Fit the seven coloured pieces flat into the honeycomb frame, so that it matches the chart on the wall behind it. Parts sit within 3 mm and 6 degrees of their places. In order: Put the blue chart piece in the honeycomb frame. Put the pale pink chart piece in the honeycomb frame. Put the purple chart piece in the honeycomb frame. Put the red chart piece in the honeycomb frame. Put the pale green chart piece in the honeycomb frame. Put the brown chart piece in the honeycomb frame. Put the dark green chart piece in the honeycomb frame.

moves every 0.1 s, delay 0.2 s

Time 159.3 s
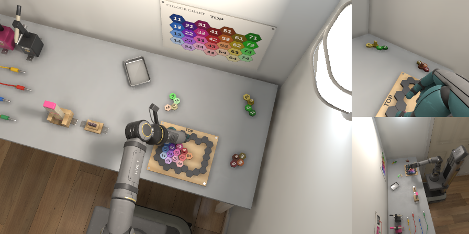C573 R509816340509590542596504472015t512520604i512559605m506537562e469771248

R495509530505485497500
R497510517504491499500
R499507507502496500500
hold
hold
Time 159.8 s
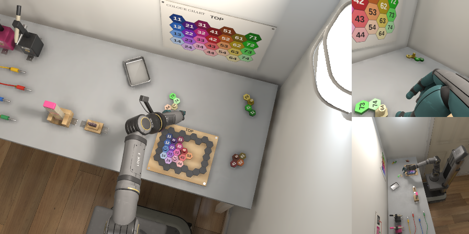C573 R505819355500587550600500499015t512520604i512559605m506537562e471772252

hold
hold
R501506505
R501512511
R501518515
R501518516t500502500i500498500
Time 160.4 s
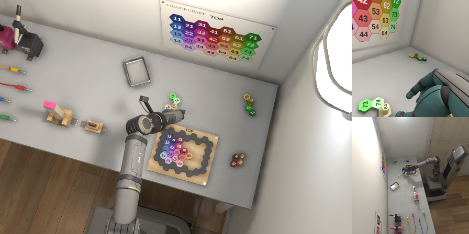C573 R505821357500586550600500499015t512520604i512559605m506537562e472772254

R501517514i501497500
R501514512t500501500i500498500
R501510509501500499500t500503500i500495500
R501507506t500503500
Rt500503500i500495500
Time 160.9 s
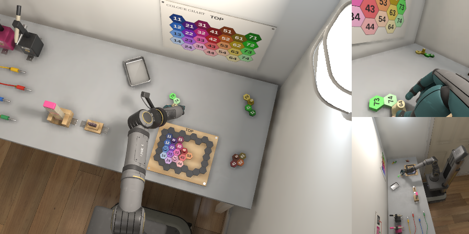C573 R505828363500586550600500499011t513522604i513556605m506537562e475774260

R501502501t500503500i500495500
Rt500503500i500495500
Rt500503500i501495500
Rt500499500i500497500
Rt500503499i501496498m500500499
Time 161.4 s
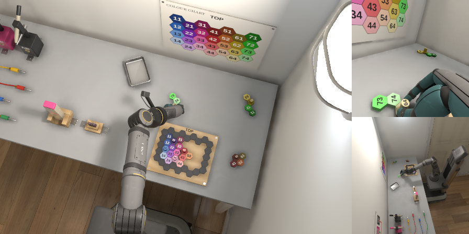C573 R506829364501586551600500499004t513526604i513550606m506537562e475775261

Rt501505499i501494498m500500497
R500498500t501507498i501494498
R501487498m500500497
R501474496500501500500m500500497
R503466487500506500500t500506499
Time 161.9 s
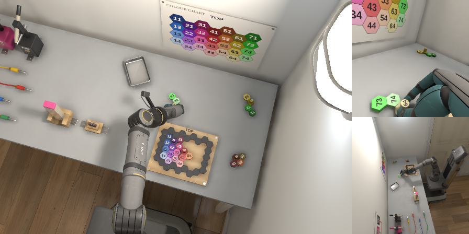C573 R506828364501586551600500499003t513526604i513548605m506537559e475774261

R505465477500513500500m500500497
R509476462500521500500
R512487450500526500500
R514496440500531500500
R515499434499534500500
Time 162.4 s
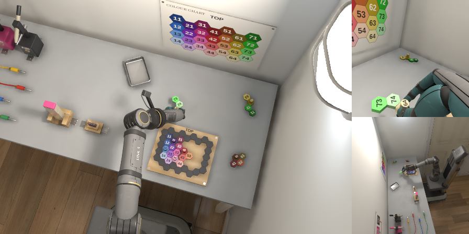C573 R509816351512586550597500477003t513526604i513548605m506537555e471772253

R516500431499536500500
R517501431499536500500
R516502436499533500500
R514504443499530500500
R511509457499522500500
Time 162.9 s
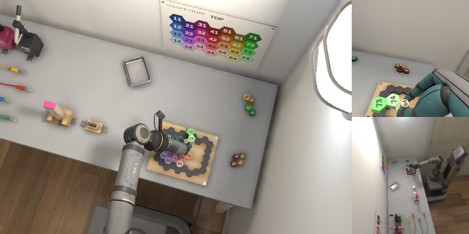C573 R517816320536586537572500430003t512526604i513548605m506537555e466770243

R508513472499514500500
R505511486
R502506495
hold
hold
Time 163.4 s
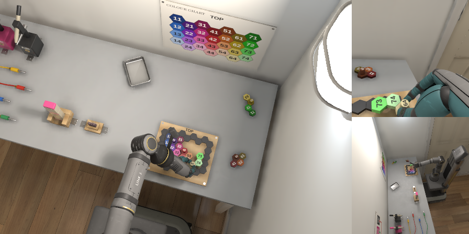C573 R520820307543586528556500417003t512526604i513548605m506537555e464770240

hold
R500503501495502496500
R499505502490503493500
R498508504487504490500
R498508504488503490500
R499508502492502493500
